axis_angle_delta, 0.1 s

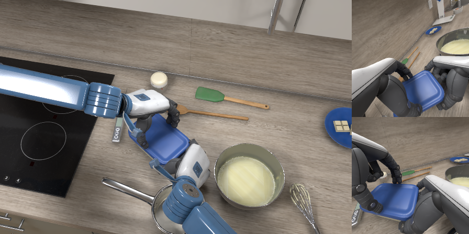R 595 368 32, -11 67 -74, 99 17 1, 65, tips 21 10 177, 21 129 178, 9 63 89, -14 60 79, -31 60 72. L 586 432 98, 5 -11 -99, -98 -21 -2, 93, tips 22 -9 177, 34 -123 178, 9 -124 178, -14 -57 94, -30 -55 85. Camera 309 -103 1056, 30 48 -82, 84 -54 0

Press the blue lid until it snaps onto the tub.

right position: 0.0 0.0 0.0; rotation: 0.95 -0.30 -0.09 0.3; gripper: 5.0; thumb: 0.0 0.9 0.0; index: 0.1 -0.9 0.1; middle: 0.0 -0.1 0.0; ring: 0.0 0.0 0.0; little: 0.0 0.0 0.0
left position: 0.0 -0.1 -0.7; gripper: 9.2; thumb: 0.0 0.0 0.0; index: 0.0 0.0 0.1; middle: 0.0 0.0 0.0; ring: 0.0 0.0 0.0; little: 0.0 0.0 0.0
